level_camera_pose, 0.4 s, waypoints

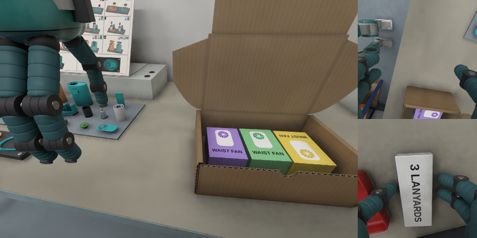R 661 236 173, 0 100 0, 27 0 96, 55, tips 0 -37 145, 12 36 146, -12 36 147. L -121 103 166, 0 100 1, -6 -1 100, 102, tips 0 60 145, 12 -58 147, -12 -59 147. Base. Head 0 33. Camera 253, 0 55 84, 100 0 0
R665559293500600500527500596055t500500500i500500500m500500500 L470526291500600501494499600102t500500500i500500500m500500500 B500500500 E500500

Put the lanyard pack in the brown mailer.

R665559293500600500527500596048t500505500i500495500m500495500 L470526292500600501494499600102t500501500
